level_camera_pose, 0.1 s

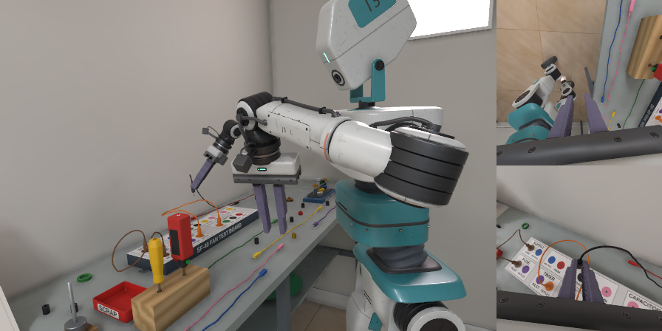R -219 280 1261, -61 79 -10, 13 22 97, 11. L 43 255 698, 10 96 27, -94 0 35, 24. Base. Camera 1324, -1 17 99, 100 6 0
R445570565439579490513522597011 L511564424510596527406500535024 B500500500

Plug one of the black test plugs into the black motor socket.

R446578564434574484486509599000
